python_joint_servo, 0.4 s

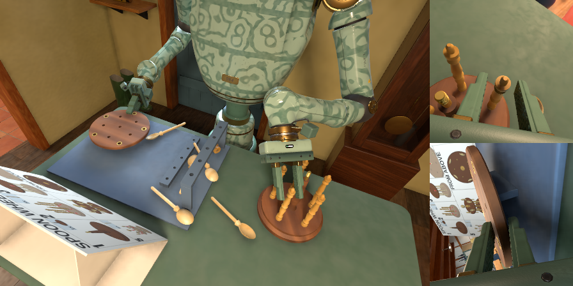R joints -40 12 12 113 -81 22 -8, 309 -301 46, 93 24 -29, -28 -7 -96, 19. L joints 18 32 -38 118 25 -115 -71, 467 278 133, 65 41 -64, 53 -85 0, 34. Torso joints 469. Camera 833 224 581, -68 -25 -69, -41 91 6
right.servo_j([-0.698, 0.215, 0.205, 1.979, -1.416, 0.390, -0.145])
right.gripper.move(0.019)
left.servo_j([0.315, 0.558, -0.668, 2.065, 0.436, -2.010, -1.244])
left.gripper.move(0.034)
torso.move(0.469)

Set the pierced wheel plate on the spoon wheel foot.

right.servo_j([-0.714, 0.246, 0.189, 2.008, -1.448, 0.348, -0.071])
right.gripper.move(0.000)
left.servo_j([0.294, 0.533, -0.644, 2.125, 0.463, -2.085, -1.241])
